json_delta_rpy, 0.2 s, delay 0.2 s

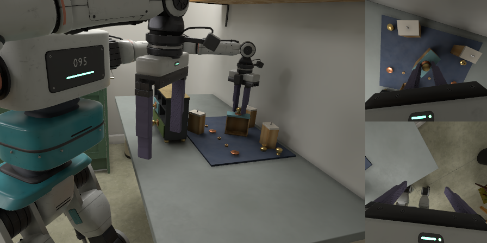R 430 -97 261, 0 0 -100, 0 -100 0, 128. L 461 611 120, 0 0 -100, 89 -46 0, 34. Base. Camera 651 -564 497, -33 87 -36, 92 38 6

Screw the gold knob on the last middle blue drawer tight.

{"left": {"position": {"x": 0.1, "y": 0.1, "z": 1.3}, "rotation": {"roll": -0.3, "pitch": 0.4, "yaw": 25.2}}}
